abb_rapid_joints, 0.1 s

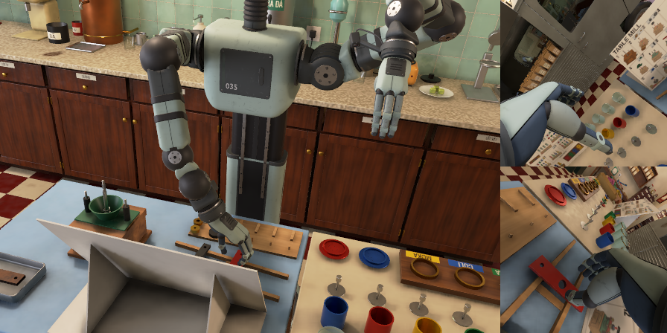R joints 107 -13 18 81 -20 -10 -61, 473 83 68, -1 -1 -100, 13 99 -1, 37, tips 13 15 104, 18 64 105, 3 64 105, -10 65 102. L joints 170 61 47 110 79 -17 -46, 439 344 444, 0 0 -100, -100 0 0, 81, tips 13 10 103, 18 -89 104, 3 -89 105, -11 -90 102. Torso joints 814. Base. Camera 1241 282 776, -84 -19 -51, -25 97 6
T_ROB_R: MoveAbsJ [106.8,-12.8,17.9,81.3,-20.2,-9.7,-60.6], vmax, fine, tool0;
T_ROB_R: g_MoveTo 36.6;
T_ROB_R: Set_thumb [12.6,14.8,104.4];
T_ROB_R: Set_index [17.7,63.9,105.0];
T_ROB_R: Set_middle [3.1,64.0,104.9];
T_ROB_R: Set_ring [-10.2,64.8,101.8];
T_ROB_L: MoveAbsJ [169.9,60.9,47.0,110.5,79.4,-16.6,-46.4], vmax, fine, tool0;
T_ROB_L: g_MoveTo 80.6;
T_ROB_L: Set_thumb [12.6,10.3,103.3];
T_ROB_L: Set_index [17.7,-89.0,104.3];
T_ROB_L: Set_middle [3.4,-89.5,105.3];
T_ROB_L: Set_ring [-10.6,-90.1,102.1];
Set_torso [814.1];
Set_base [0.0,0.0,0.0];

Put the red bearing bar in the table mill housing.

T_ROB_R: MoveAbsJ [101.8,-11.8,18.9,77.4,-19.0,-11.0,-64.9], vmax, fine, tool0;
T_ROB_R: g_MoveTo 36.9;
T_ROB_R: Set_thumb [12.7,14.7,104.4];
T_ROB_R: Set_index [17.7,63.7,105.0];
T_ROB_R: Set_middle [3.1,63.9,105.0];
T_ROB_L: MoveAbsJ [170.0,61.0,47.0,110.5,79.5,-16.6,-46.5], vmax, fine, tool0;
